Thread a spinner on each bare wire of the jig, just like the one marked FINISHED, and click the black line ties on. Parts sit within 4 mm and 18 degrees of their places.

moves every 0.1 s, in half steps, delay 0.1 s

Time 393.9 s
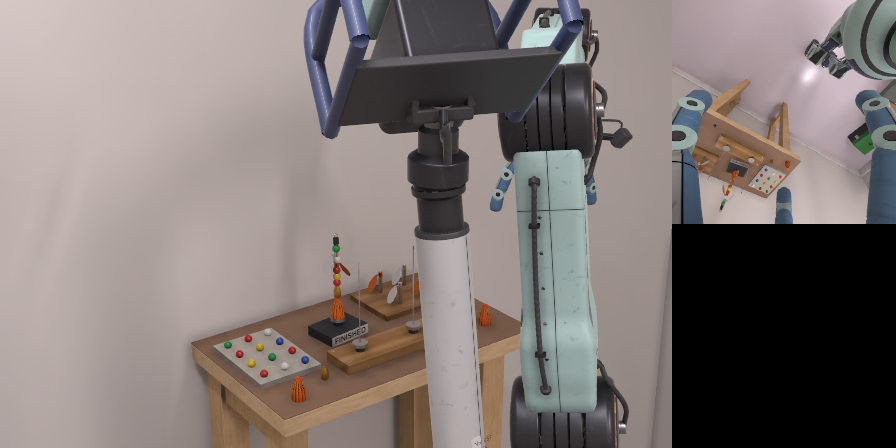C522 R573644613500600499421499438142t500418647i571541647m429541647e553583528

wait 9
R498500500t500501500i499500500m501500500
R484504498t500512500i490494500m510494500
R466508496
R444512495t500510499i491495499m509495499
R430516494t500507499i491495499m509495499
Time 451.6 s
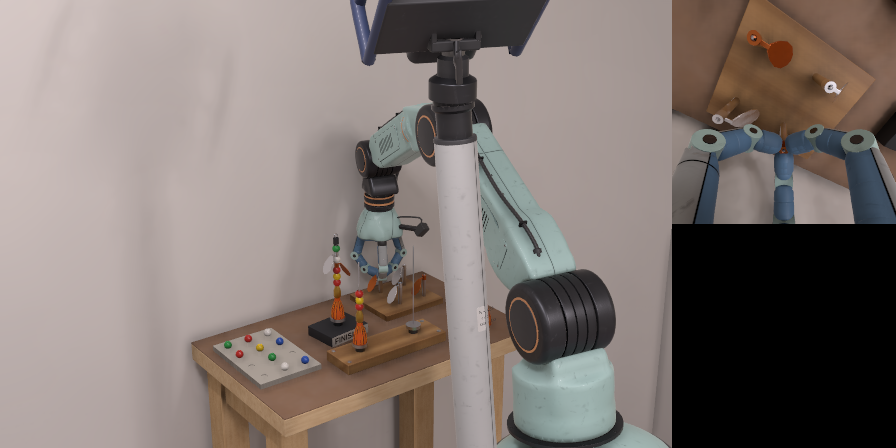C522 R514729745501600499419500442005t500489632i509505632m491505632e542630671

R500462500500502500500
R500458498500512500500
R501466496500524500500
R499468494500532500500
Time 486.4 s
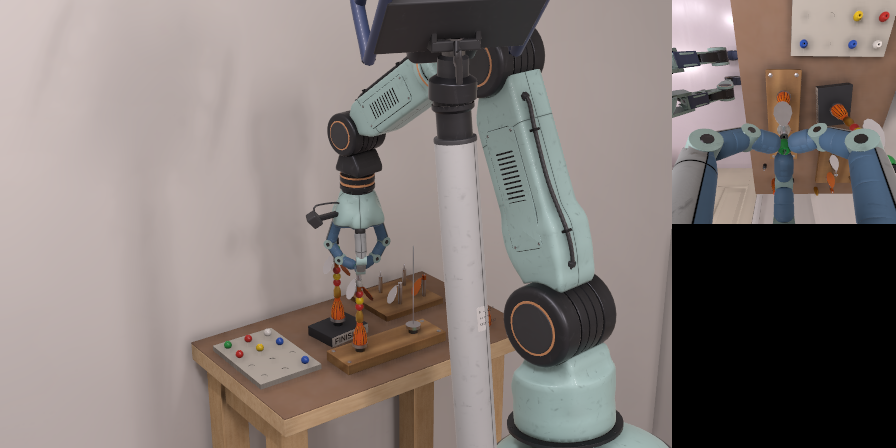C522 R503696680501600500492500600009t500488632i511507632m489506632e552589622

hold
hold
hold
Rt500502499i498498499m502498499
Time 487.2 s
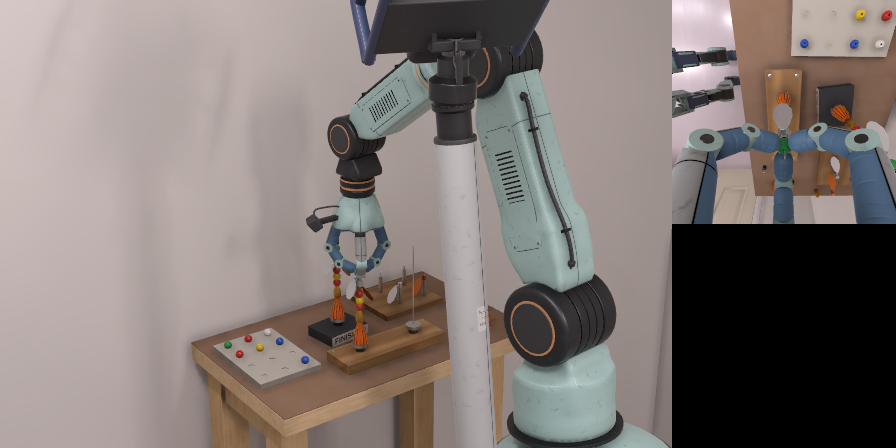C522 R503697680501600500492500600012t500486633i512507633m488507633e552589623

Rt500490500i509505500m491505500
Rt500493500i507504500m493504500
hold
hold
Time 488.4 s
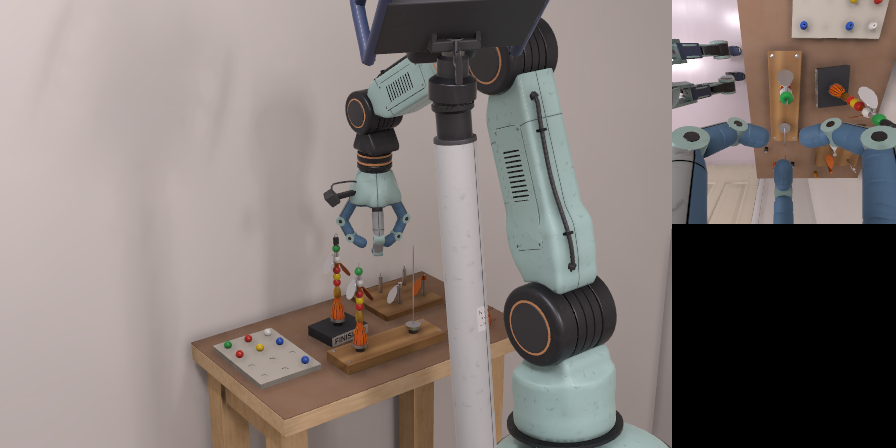C522 R515686687500600500492500600032t500476632i521512632m479511632e557587619

R592494553
R594506554
R592520553
R588534551500500498500
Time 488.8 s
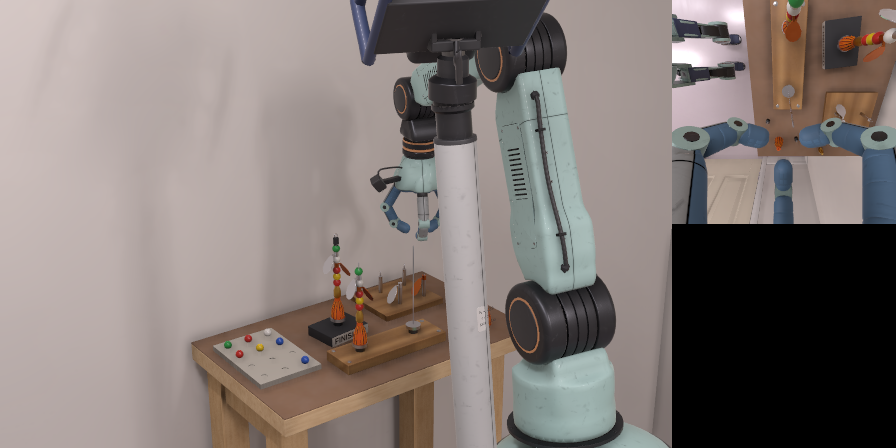C522 R535687698500600499492501600032t500476632i521512632m479511632e560588623

R583548547
R575562544
R568574539
R561584533
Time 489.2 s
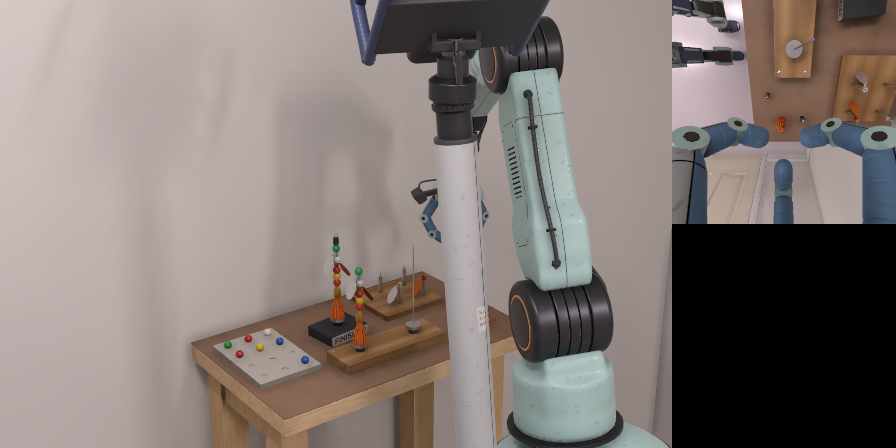C522 R552700707500600499492501600032t500476632i521512632m479511632e562592634

R550590529
R538592523
R529586517
R521570510
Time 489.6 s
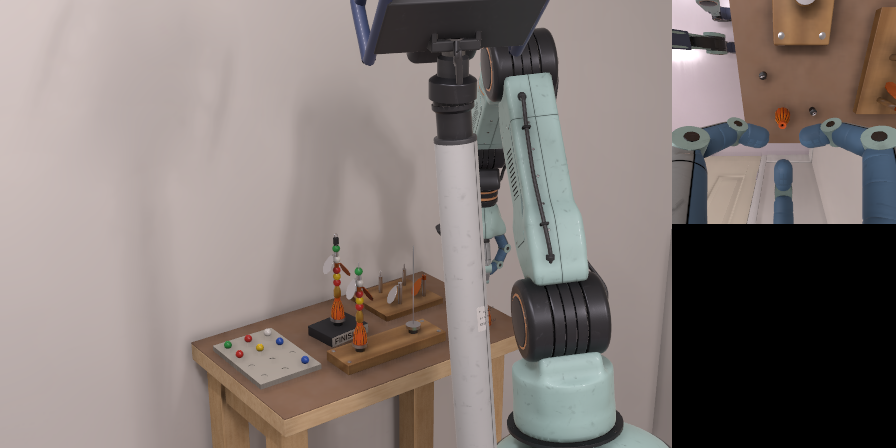C522 R561719713500600499492501600032t500476632i521512632m479511632e563599647

R513552506
R508534503
R504516503
hold
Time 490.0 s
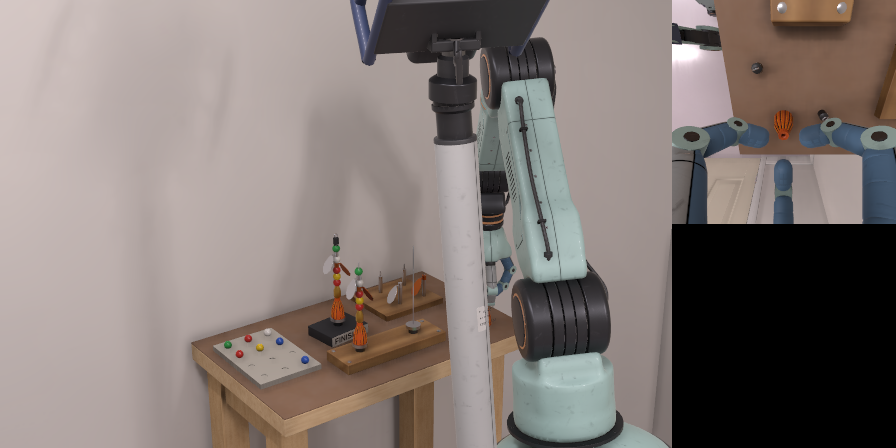C522 R563727714500600499492501600032t500476632i521512632m479511632e564602652

hold
R500514498
R500530498
R500538500
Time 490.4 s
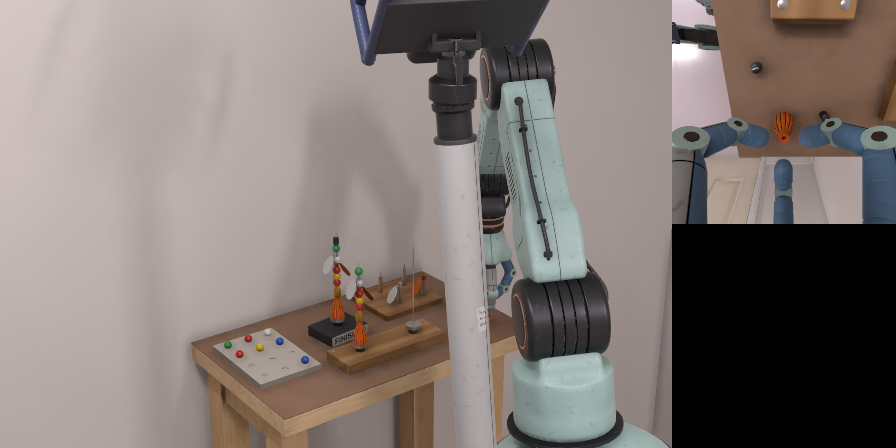C522 R563730713500600499492501600032t500476632i521512632m479511632e564604654

R500536502
R500530500
R500522500
R500512500
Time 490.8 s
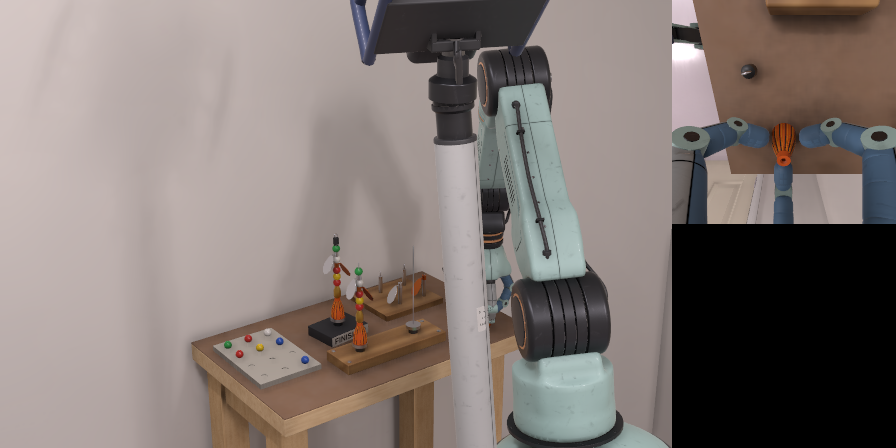C522 R563736713500600499492501600032t500476632i521512632m479511632e563607657

hold
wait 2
Rt500506500i496498500m504498500
hold
Rm504498500
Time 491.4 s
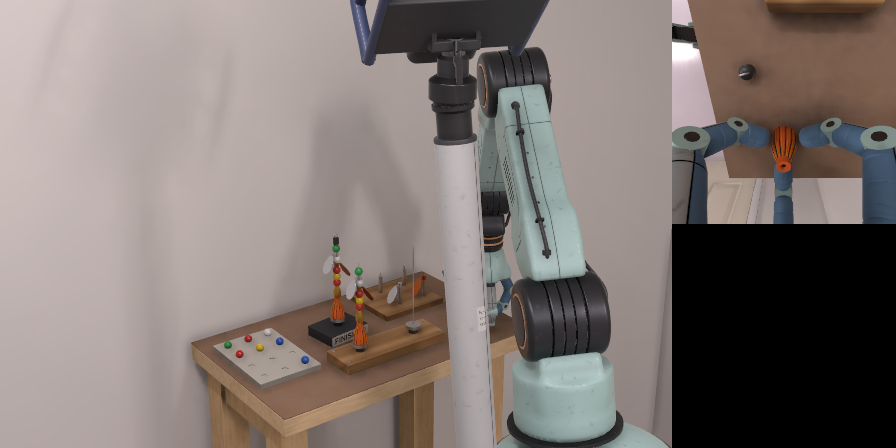C522 R563737713500600499492501600028t500479633i519511632m480511632e563607658

Rt500503500i496498500m504498500
Rt500503500i496498500m504498500
Rt500503500i496498500m504498500
Rt500504500i499499500m502499500
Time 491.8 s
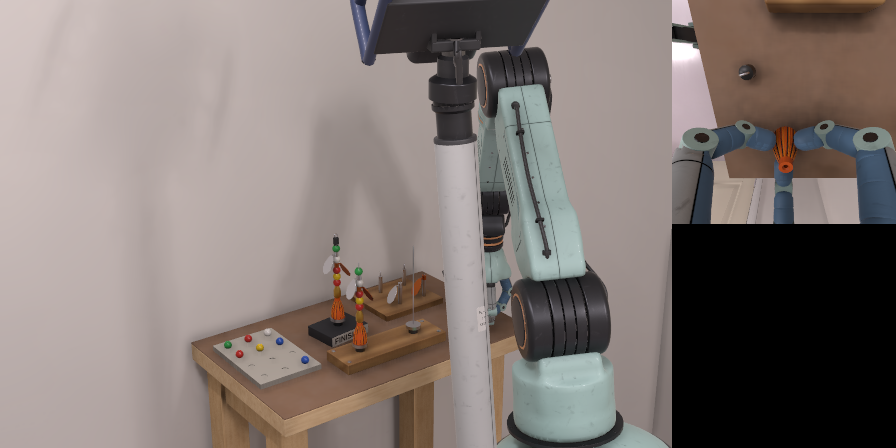C522 R563737713500600499492501600019t500484633i515509632m485508633e563607658

Rt500500499i498499499m502499499
Rt500502498i496497497m505498497
hold
R500490500t500503498i495497497m505497497
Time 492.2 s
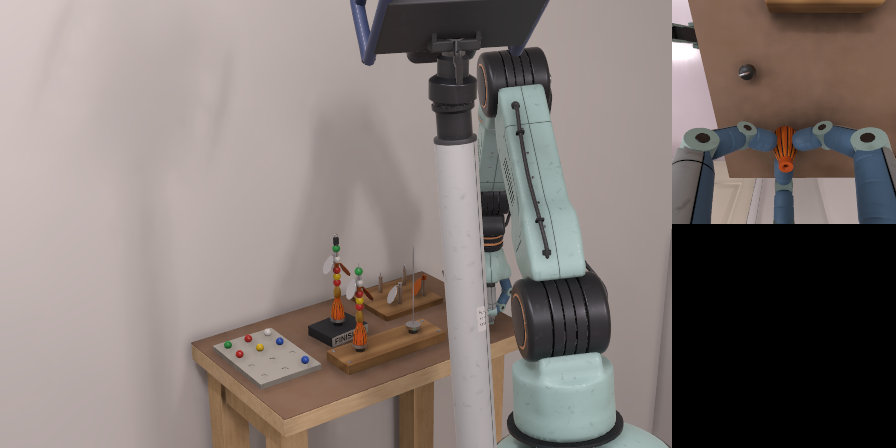C522 R563737713500600499492501600017t500484632i515508632m486508633e563607658

R500470500
R494448497
R485430493
R474418487
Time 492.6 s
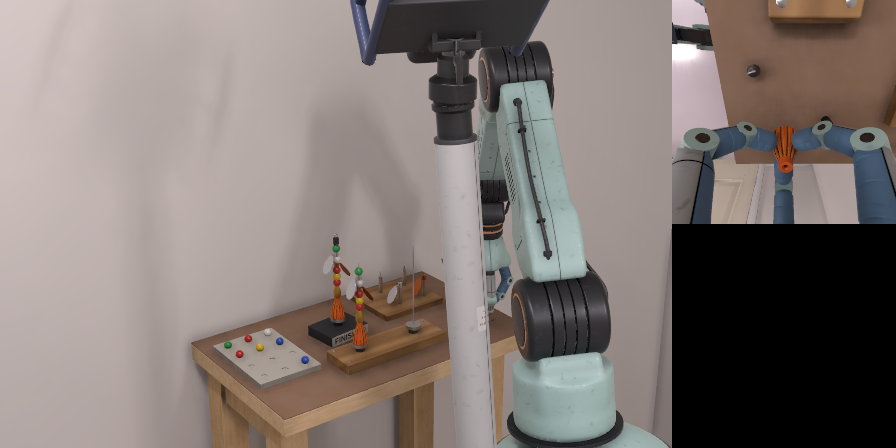C522 R561727713500600500492500600017t500484632i515508632m486508633e563602651

R464410483
R457412478
R449414477
R444416474
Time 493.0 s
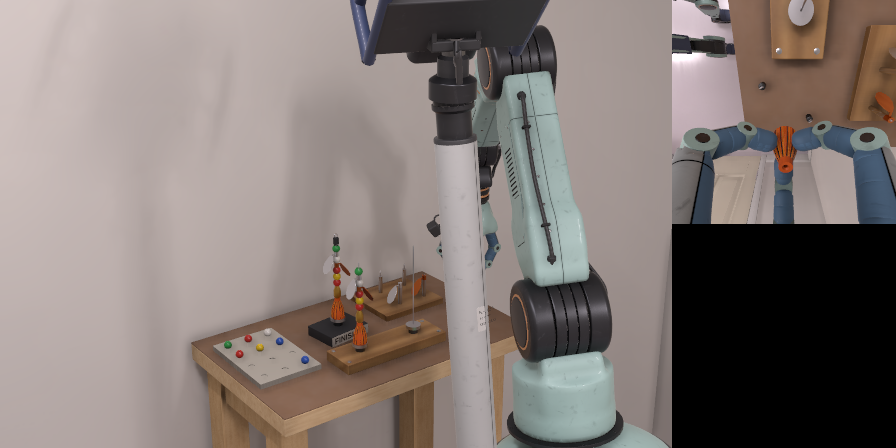C522 R552708708501600500492500600017t500484632i515508632m486508633e561594638

R440422473
R438426471
R437426468
R438434471
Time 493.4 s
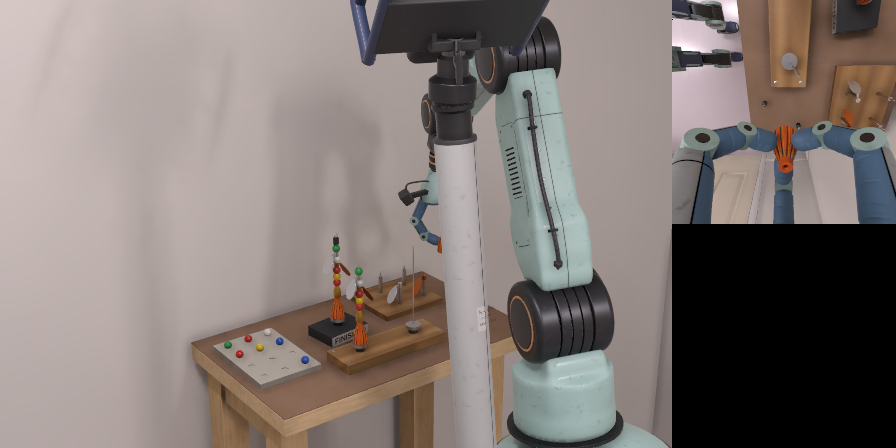C522 R539691702501600500492500600017t500484632i515508632m486508633e560589627

R444446474
R453464479
R466480484
R479492490
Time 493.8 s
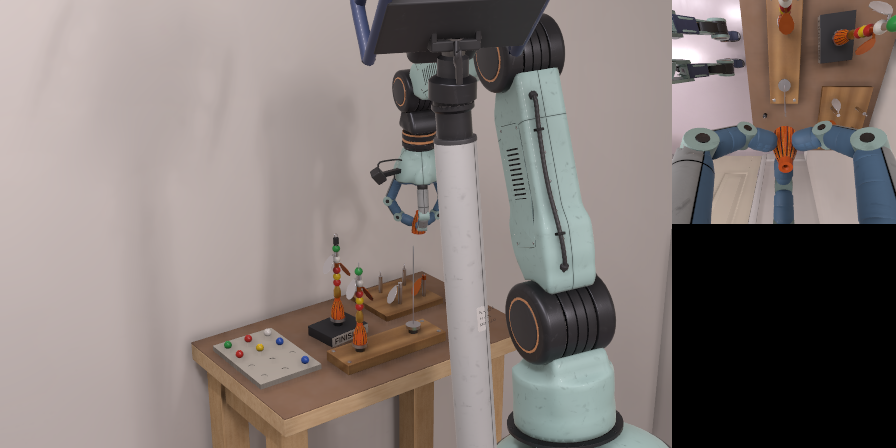C522 R529682697501600500492500600017t500484632i515508632m486508633e559588622

hold
hold
hold
hold
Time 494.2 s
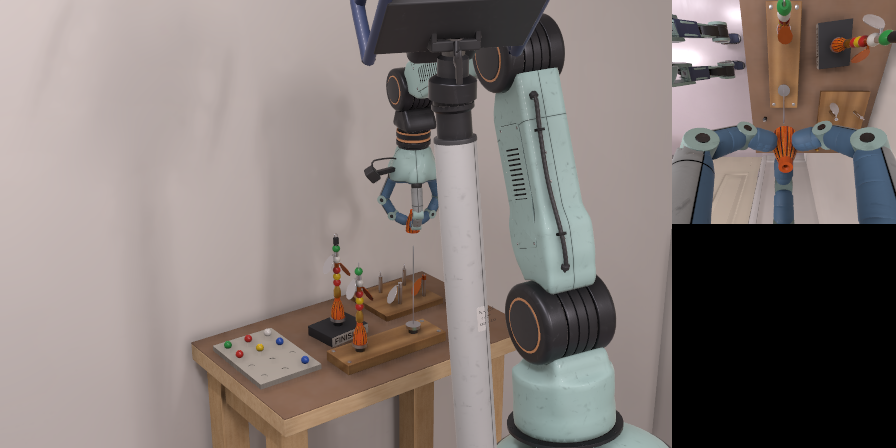C522 R528682697501600500492500600017t500484632i515508632m486508633e559588622

R500502500
R500506500
R500510500
R500512500
R500512500
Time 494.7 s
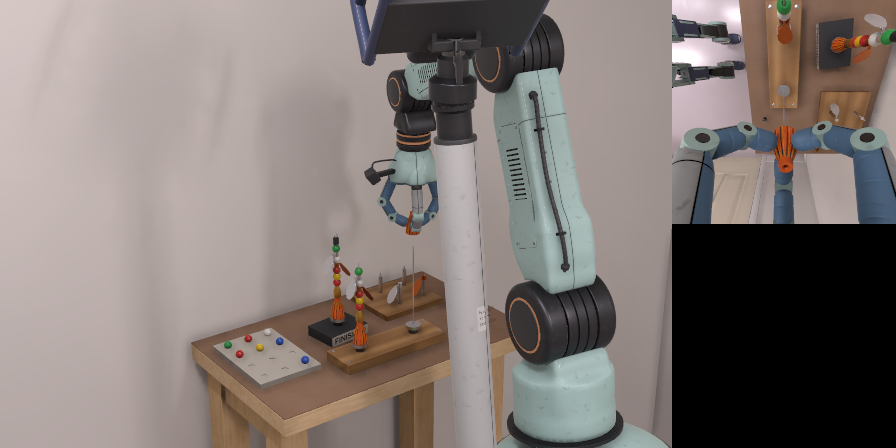C522 R528683697501600500492501600017t500484632i515508632m486508633e559588623

R502512500
R502512500
R500512500
R500510500
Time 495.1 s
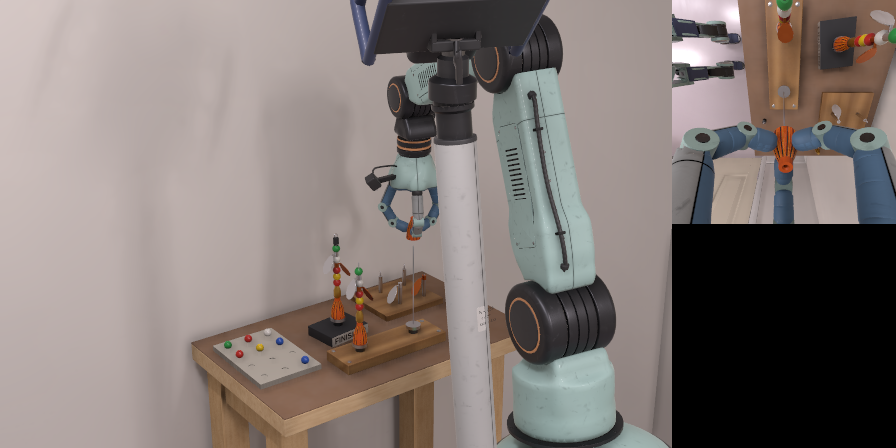C522 R528686697501600499492501600017t500484632i515508632m486508633e559588623

R500510500
R500512500
R500512500
R500510500
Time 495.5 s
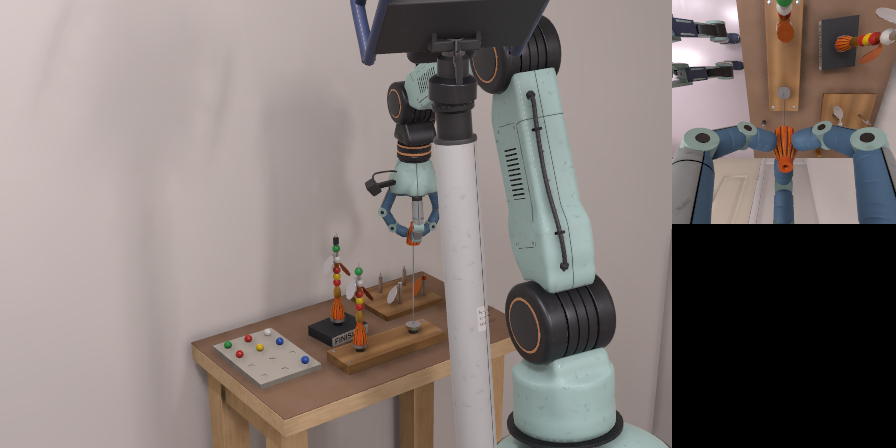C522 R528689697501600500492501600017t500484632i515508632m486508633e558588624

R500510500
R500512500
hold
hold
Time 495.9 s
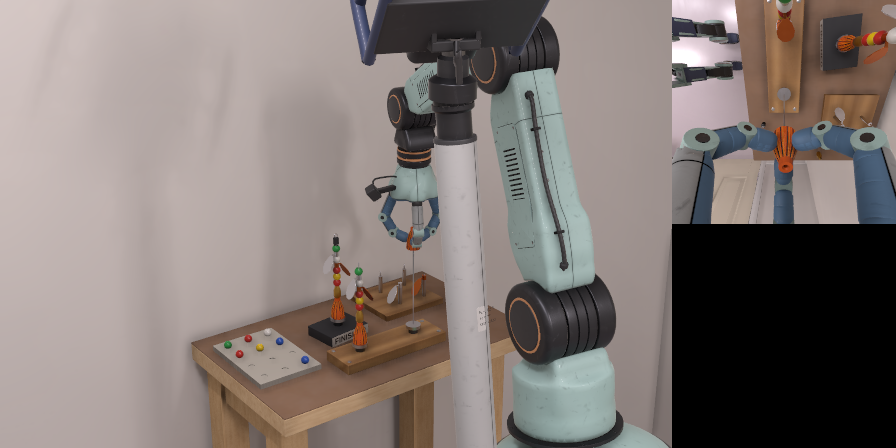C522 R528691697501600500492501600017t500484632i515508632m486508633e558589625

hold
R500518500
R500540500
R500558500
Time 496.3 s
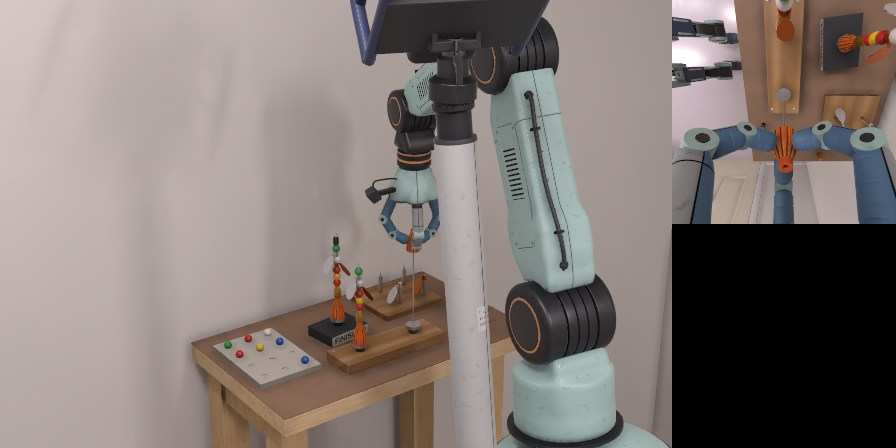C522 R528694697501600500492500600017t500484632i515508632m486508633e557589627

R500566500
R500566500
R500554500
R500540500
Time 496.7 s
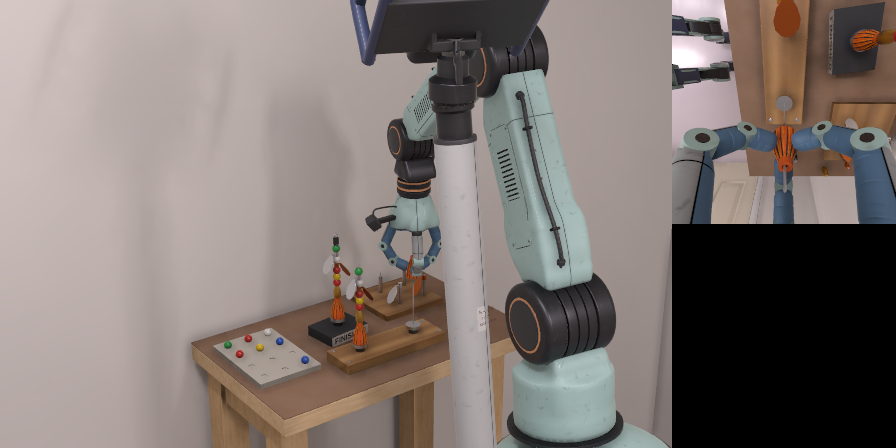C522 R528707697501600499492501600017t500484632i515508632m486508633e554592633

R500526500
hold
hold
hold
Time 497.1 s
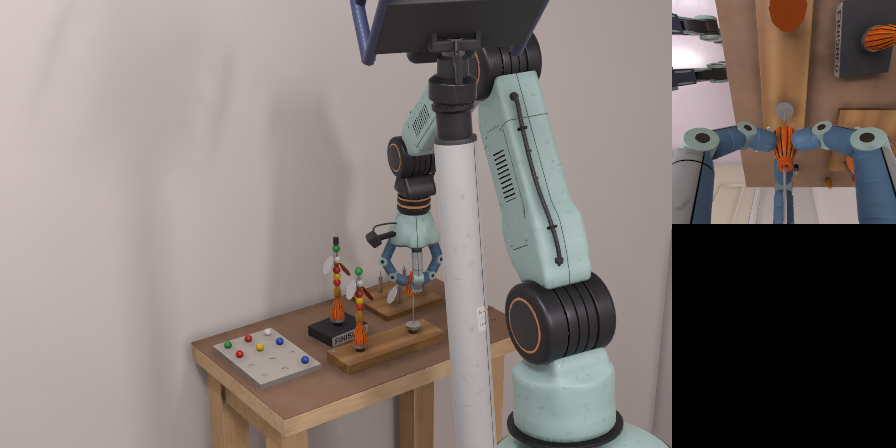C522 R528712697501600500492501600017t500484632i515508632m486508633e554593634

Rt500501500i497499499m503498499
Rt500499500i499500500m501500500
Rt500498500i502501500m498501500
Rt500496500i504502500m496502500
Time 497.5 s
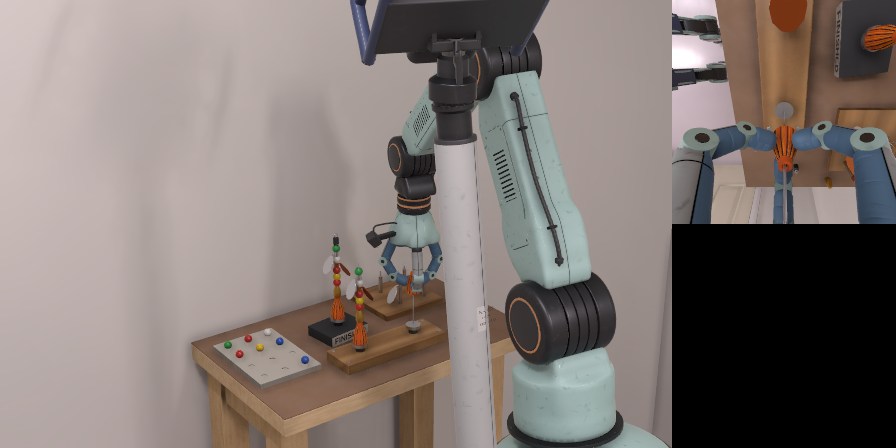C522 R528712697501600500492500600019t500483633i515509633m485508633e554593634

Rt500496500m496502500
Rm497502500
Rt500498500
hold
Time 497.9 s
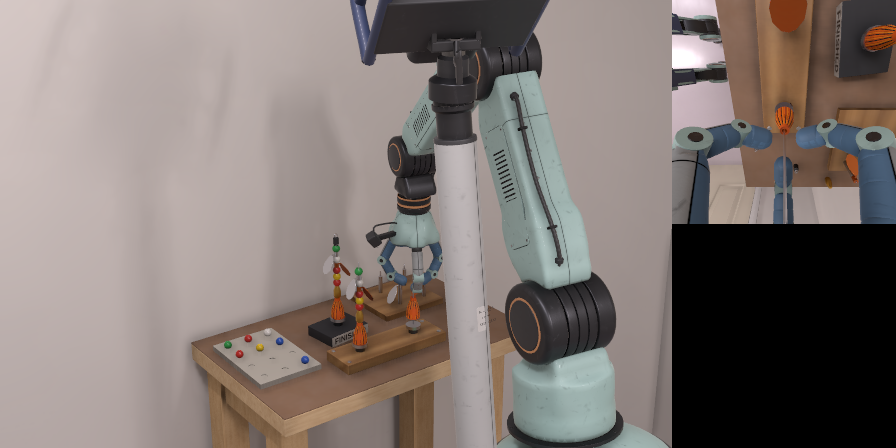C522 R528712697501600500492501600027t500479633i519510633m481510633e554593634

R500492500t500499500
R500474500m500501500
R500450500
R502430500
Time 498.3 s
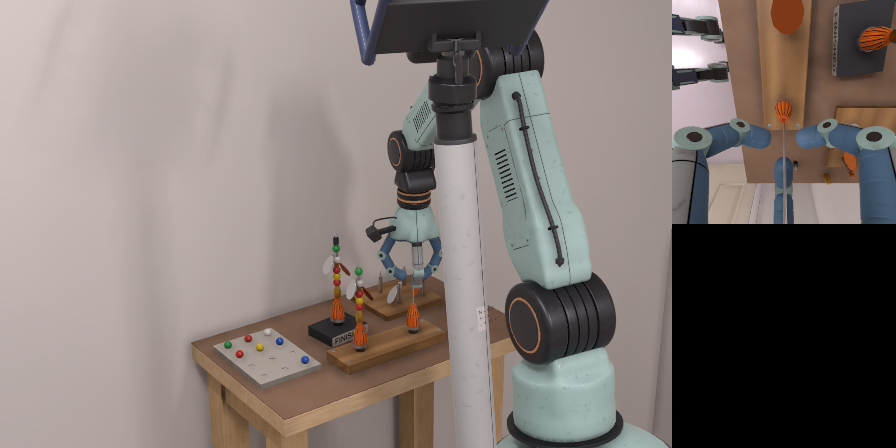C522 R528706697501600500492500600027t500478633i519511633m481511633e555592632

R505422507
R511426520
R519456540
R531500563
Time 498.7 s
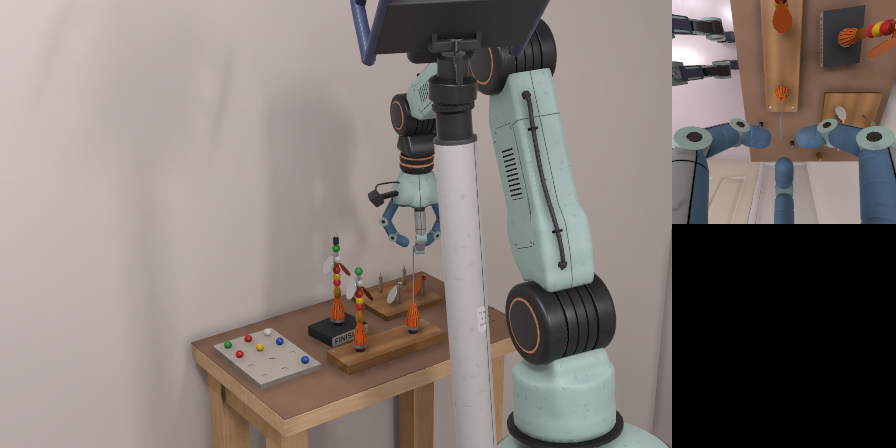C522 R530692701500600500492500600028t500478633i519511633m481511633e558590628

R539536576
R539550578
R537554574
R536558570
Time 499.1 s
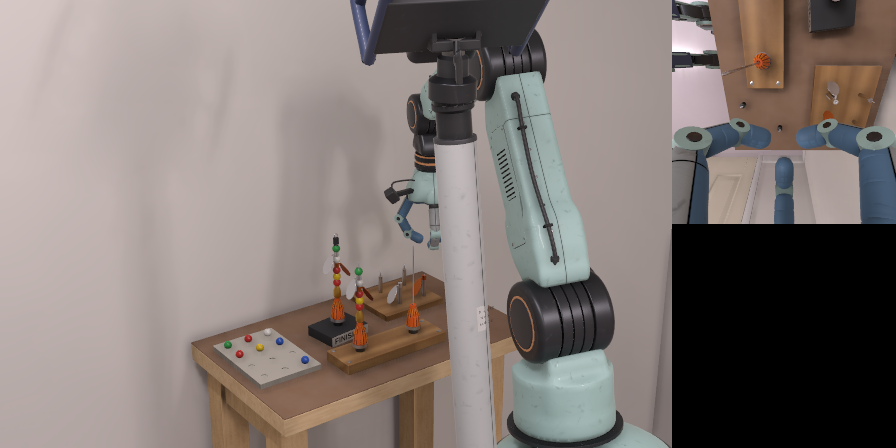C522 R538701717500600499492501600028t500478633i519511633m481511633e557597643

R536562570
R534564569
R533566567
R531570563
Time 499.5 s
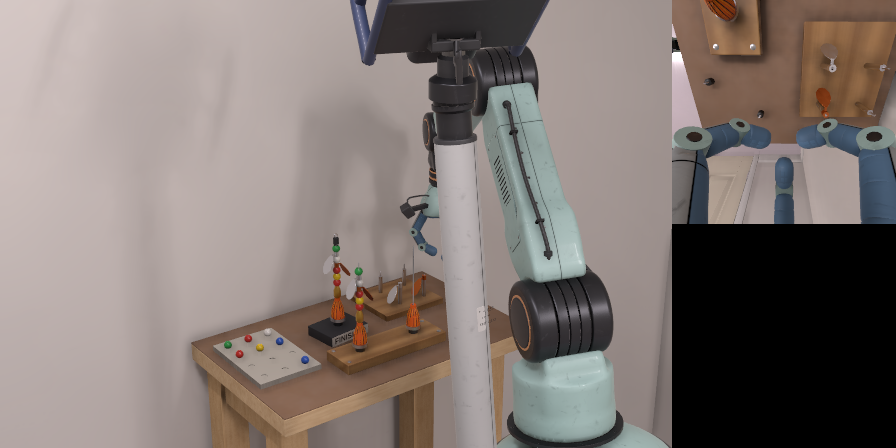C522 R546715732500600499492501600028t500478633i519511633m481511633e558608658

R529568556
R524562547
R517548531
R509536518
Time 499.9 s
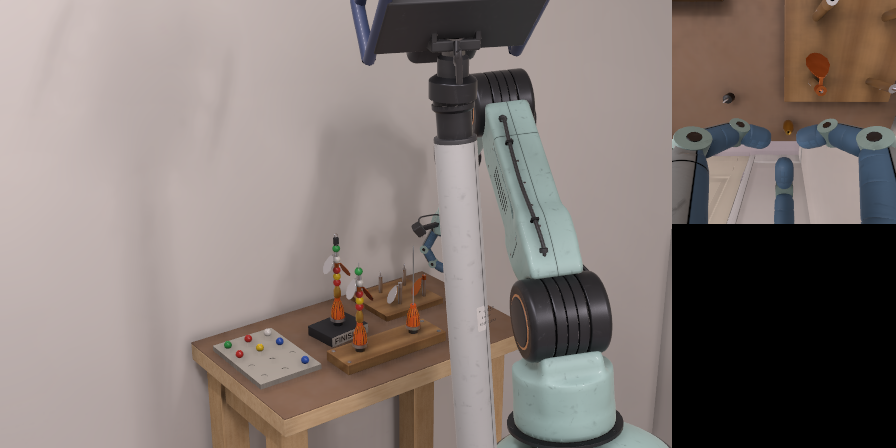C522 R551728742500600499492501600028t500478633i519511633m481511633e559619669

R504522509
R502510502
R500502500
hold
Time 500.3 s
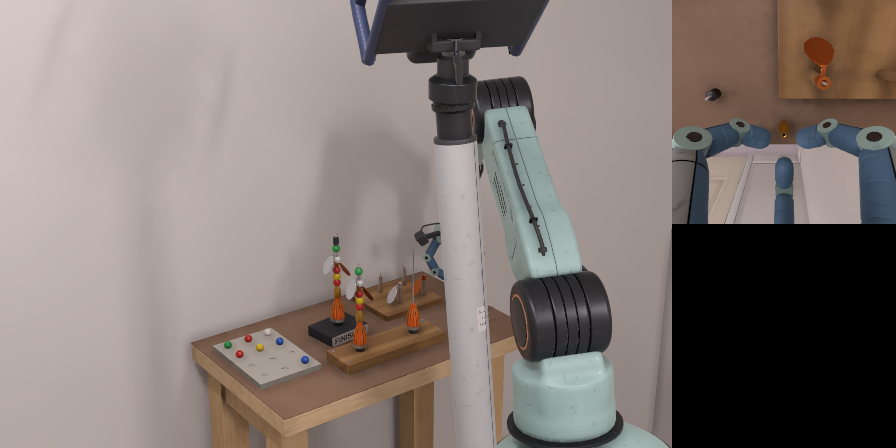C522 R552731743500600499492501600028t500478633i519511633m481511633e559621670

hold
R500512500t500501499i498499499m502499499
R500526500t500504498i495498497m505497497
R498532500t500501500i499499499m502499499
R500532500t500502499i497498498m503498498
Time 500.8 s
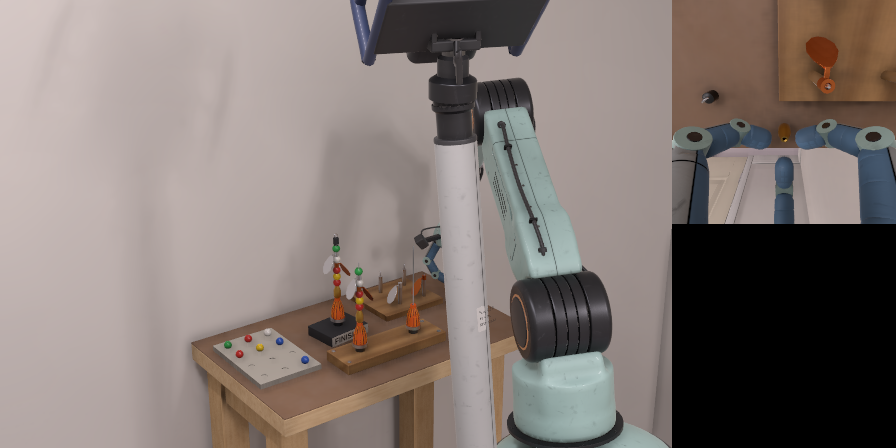C522 R552734743500600499492501600022t500480631i516509631m484510631e559623672

R500526500t500498501i502501501m499501501
R500518500t500501500i499500500m501499500
R500510500t500502499i497499499m503498499
Rt500503499i496498499
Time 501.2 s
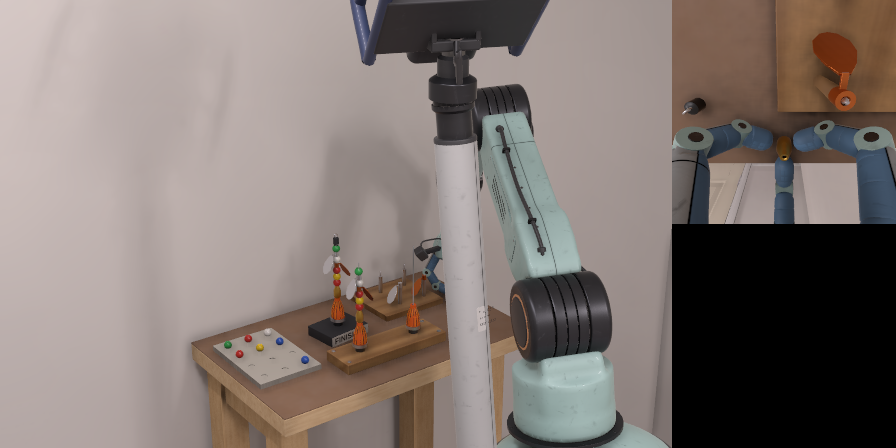C522 R552739743500600499492501600022t500480632i516509631m485509631e559626673

R500500500t500500501i501501502m498501501
hold
Rt500503501i498499502m502499502
Rt500504500m503498501
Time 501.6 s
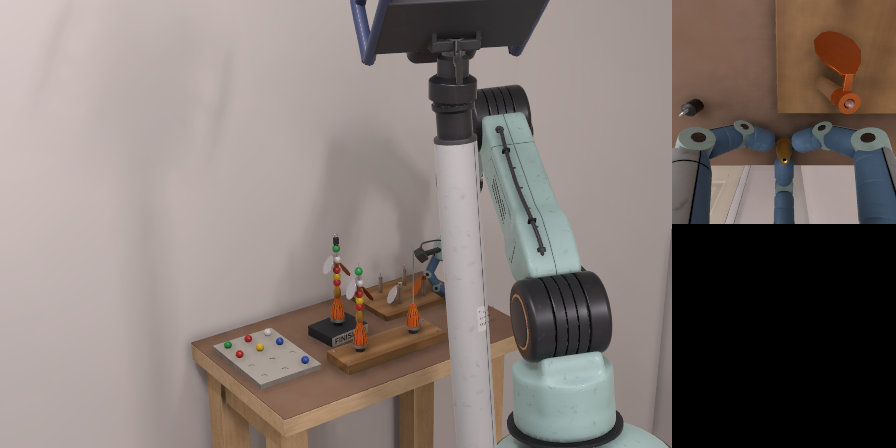C522 R552740743500600499492501600021t500481632i515509632m484509632e559626673

Rt500505500i496497500
Rt500504500i496497500m504497500
Rt500504501i496497500m504498500
Rt500499500i499499499m501500499
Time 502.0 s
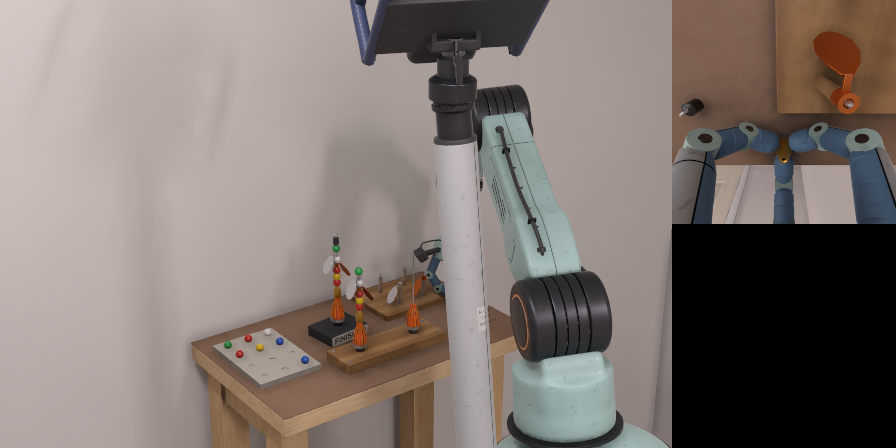C522 R552739743500600499492501600010t500487633i511506634m488507633e559625673

Rt500501498i497498497m503499497
Rt500503497i494497495m505497496
R500498500
R500482500t500504498
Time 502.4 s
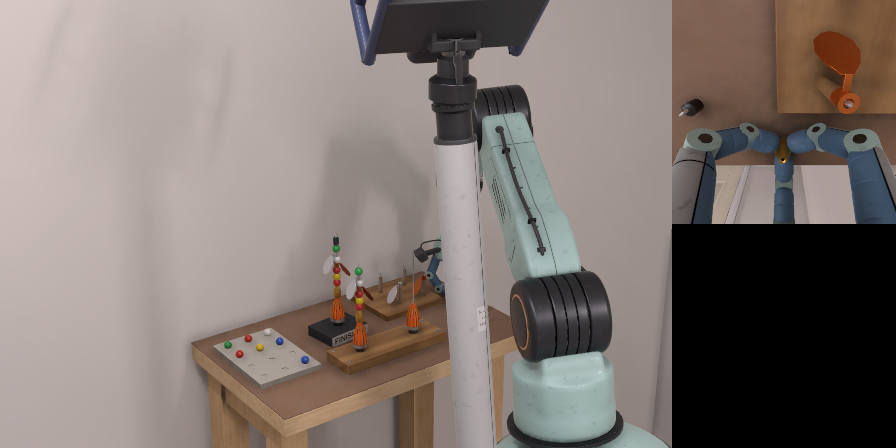C522 R552739743500600499492501600009t500487632i510506632m489506632e559625673

R498462498
R494442489
R488428477
R482422464
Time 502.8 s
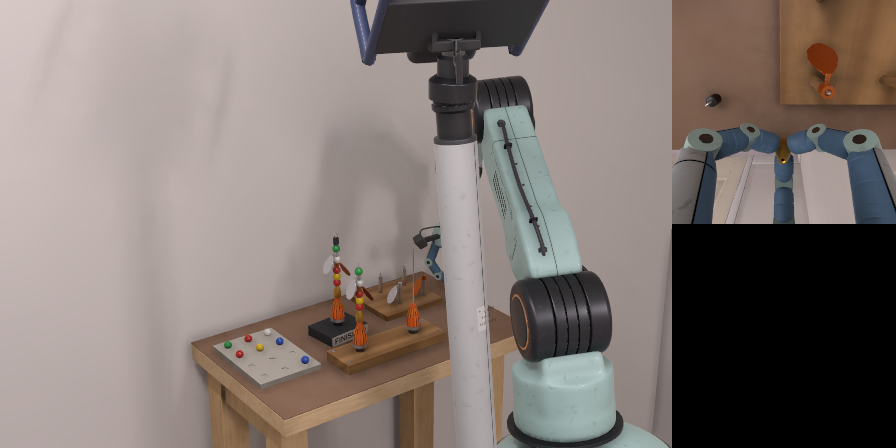C522 R550728741500600500492500600009t500487632i510506632m489506632e559618668

R476420453
R471424444
R468428439
R467434437
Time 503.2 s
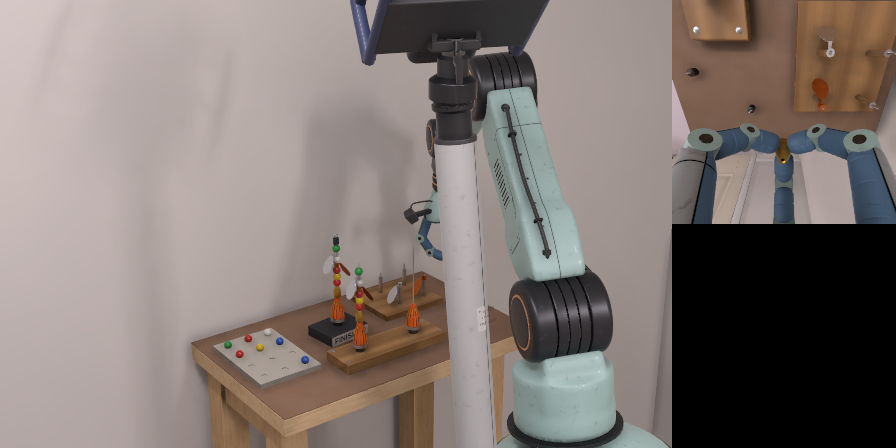C522 R544711729500600500492500600009t500487632i510506632m489506632e557605655

R465436435i496496497
R466440431
R464444428
R462444428
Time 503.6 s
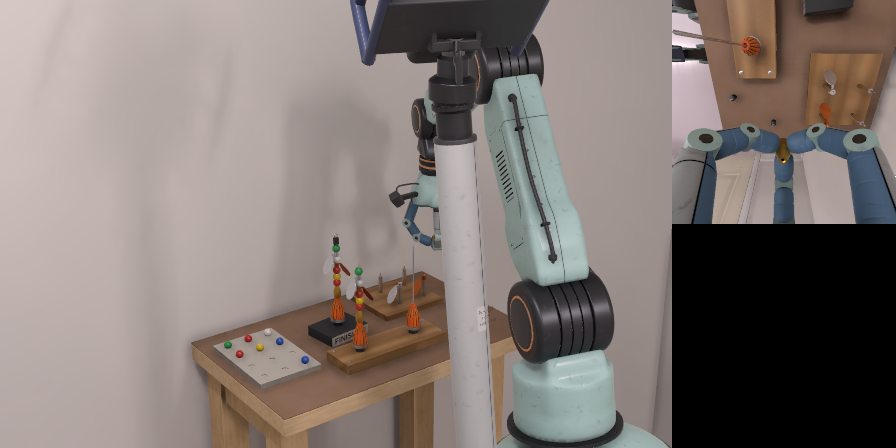C522 R537698715501600500492500600009t500487632i511506632m489506632e557595639

R462448428
R467458435
R471470444
R479482460
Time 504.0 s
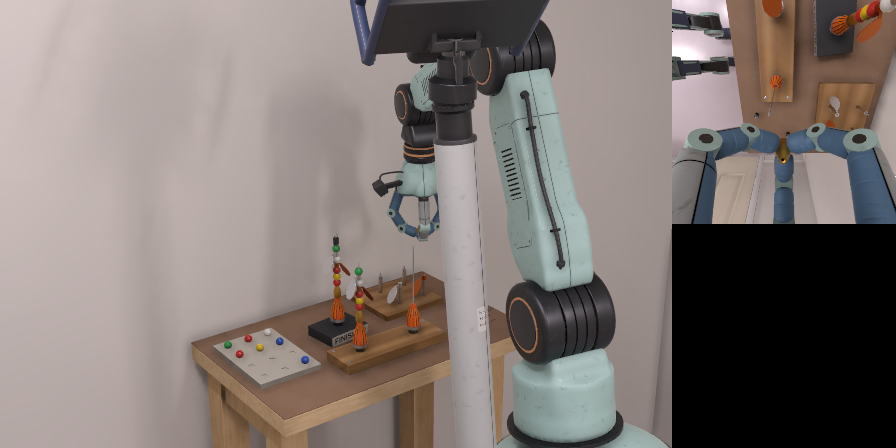C522 R530689701501600500492500600009t500487632i511506632m489506632e558589627

R485494473
R492500486
hold
hold
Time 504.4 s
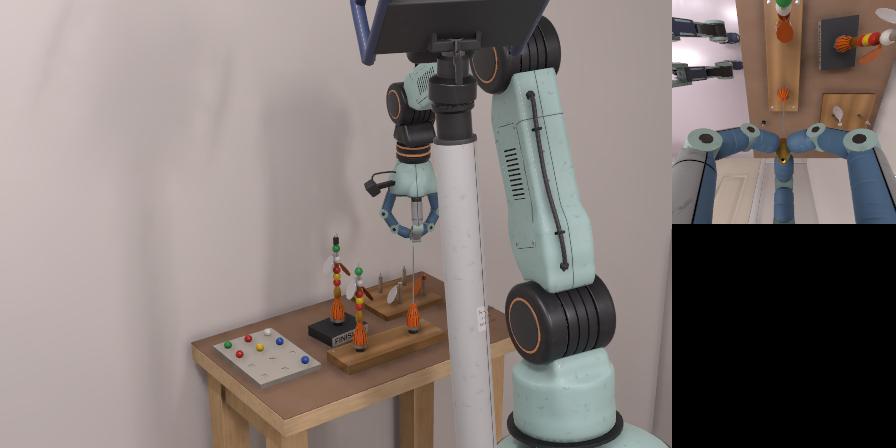C522 R528688697501600500492500600009t500487632i511506632m489506632e558588624

hold
R500502500
R500506500
R500510500498500500500m504496497
R500512502
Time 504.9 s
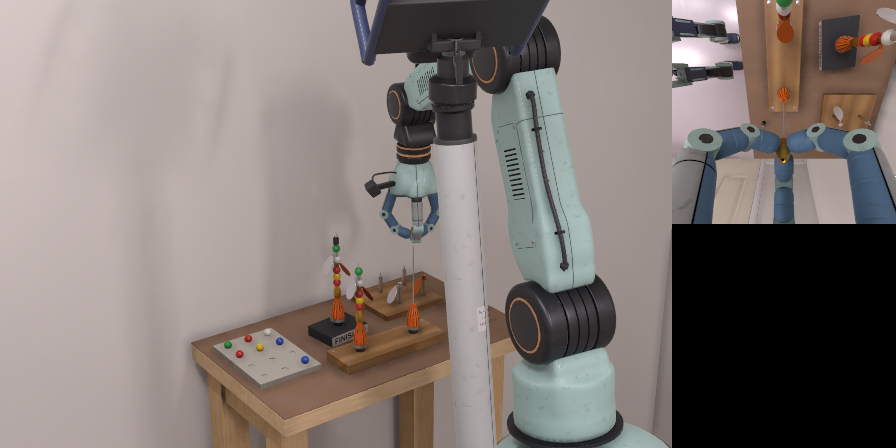C522 R528689697501600499492501600009t500487632i511506632m489506632e558589625

R500512502
R502512500
R500512500
R500512500
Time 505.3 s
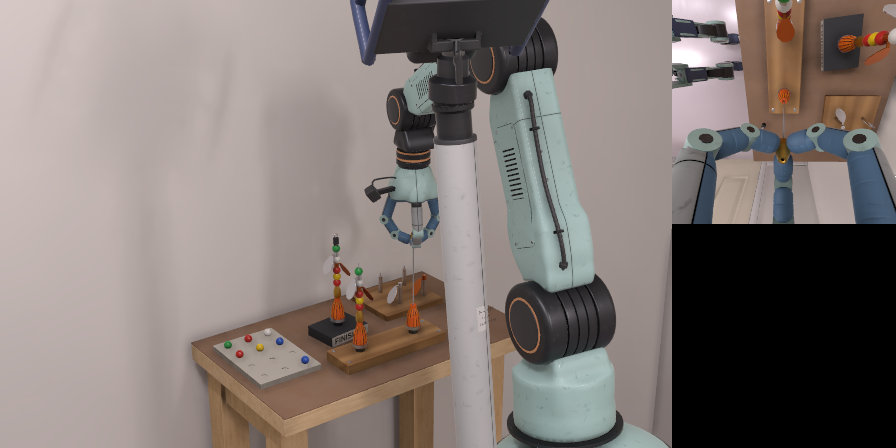C522 R528692697501600499492501600009t500487632i511506632m489506632e557589626

R500510500
hold
hold
R500516500
